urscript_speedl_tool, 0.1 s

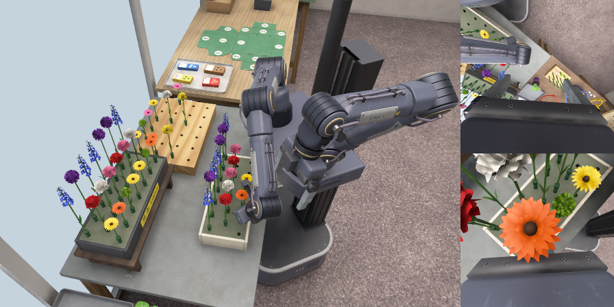R 48 1048 647, -31 84 45, 82 -1 58, 14. L 151 680 493, -17 98 -7, 37 0 -93, 110. Base. Camera 1914, 1 75 66, 100 -1 0

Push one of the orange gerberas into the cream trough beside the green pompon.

speedl(in_tool([-0.014, -0.001, 0.021, 0.00, 0.00, 0.00]), a=5) # right
rq_move(225) # right
speedl(in_tool([0.000, 0.000, 0.000, 0.00, 0.00, 0.00]), a=5) # left
rq_move(0) # left
set_base([0.000, 0.000, 0.00])
